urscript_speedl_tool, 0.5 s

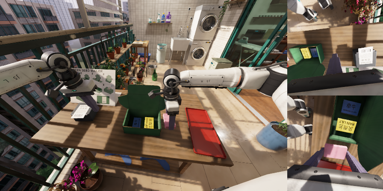R 143 433 332, 13 99 0, 3 0 100, 89. L -247 361 349, 15 98 13, -99 14 6, 0. Base. Head -18 38. Camera 1362, 0 62 79, 100 0 0

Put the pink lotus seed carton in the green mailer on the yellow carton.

speedl(in_tool([0.106, 0.007, -0.045, -0.16, 0.06, -1.35]), a=5) # right
rq_move(82) # right
speedl(in_tool([0.000, 0.000, 0.000, 0.00, 0.00, 0.00]), a=5) # left
rq_move(255) # left
set_base([0.000, 0.000, 0.000])
set_head([0.00, 0.00])
